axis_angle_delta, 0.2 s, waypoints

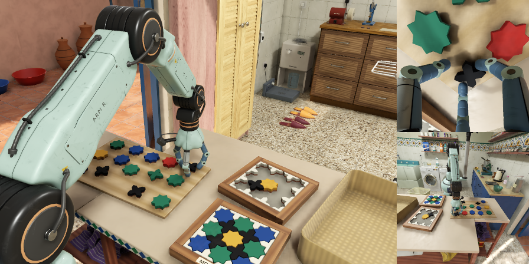R 564 17 26, 1 0 -100, 97 25 1, 46, tips 0 -31 147, 27 15 146, -27 16 147. Base. Camera -229 -378 641, 80 37 -48, 42 -91 0

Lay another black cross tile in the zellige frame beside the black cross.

position: -0.1 0.0 0.1; rotation: -0.08 -0.03 1.00 0.5; gripper: 3.3; thumb: 0.0 0.8 0.0; index: -0.6 -0.3 0.0; middle: 0.7 -0.5 0.0
base: 0.0 0.0 0.0
